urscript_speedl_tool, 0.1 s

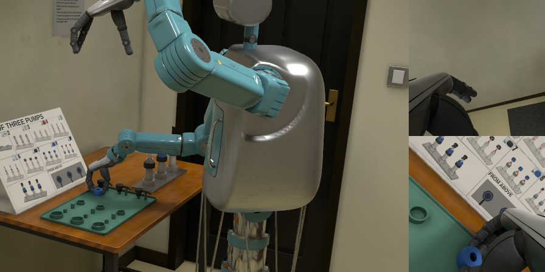R -332 736 1904, 0 100 0, -92 0 39, 28, tips 15 23 124, 22 67 126, 4 67 125. L -221 156 1294, 0 100 0, 99 0 11, 96, tips 15 12 123, 21 -106 124, 4 -106 125. Base. Camera 761, 2 26 97, 100 -7 0

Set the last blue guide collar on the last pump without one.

speedl(in_tool([-0.018, -0.011, -0.095, 0.00, 0.00, 0.00]), a=5) # right
rq_move(220) # right
set_thumb([0.000, 0.000, 0.000]) # right
set_index([0.000, 0.000, 0.000]) # right
set_middle([-0.001, -0.019, 0.001]) # right
speedl(in_tool([0.000, 0.000, 0.000, 0.00, 0.00, 0.00]), a=5) # left
rq_move(0) # left
set_thumb([0.000, 0.000, 0.000]) # left
set_index([0.000, 0.000, 0.000]) # left
set_middle([0.000, 0.000, 0.000]) # left
set_base([0.000, 0.000, 0.00])
